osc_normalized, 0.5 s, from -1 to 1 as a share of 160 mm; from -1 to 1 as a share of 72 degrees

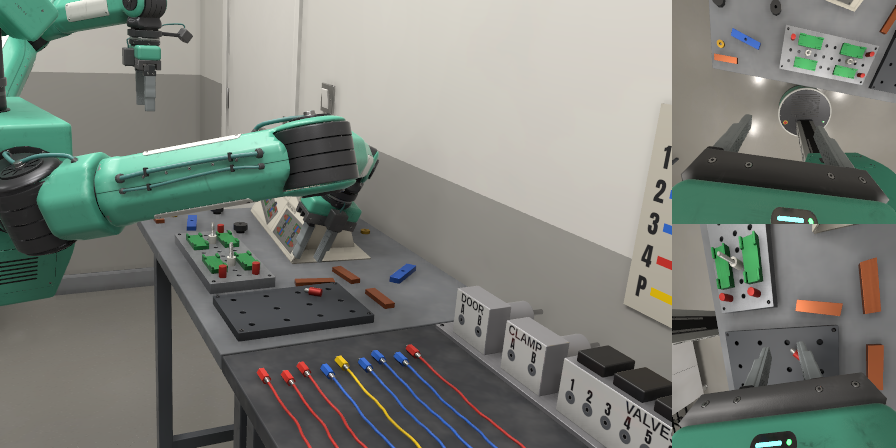R 575 -195 95, -24 28 -93, 95 -11 -28, 38. L 413 219 335, -1 0 -100, -19 -98 0, 92. Base. Camera -164 -1265 549, 57 77 -29, 81 -58 6

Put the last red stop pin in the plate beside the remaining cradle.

[0.010, -0.056, -0.055, -0.048, 0.235, -0.424, 0.30, 0.000, 0.000, 0.000, 0.000, 0.000, 0.000, -0.67, 0.000, 0.000, 0.000]
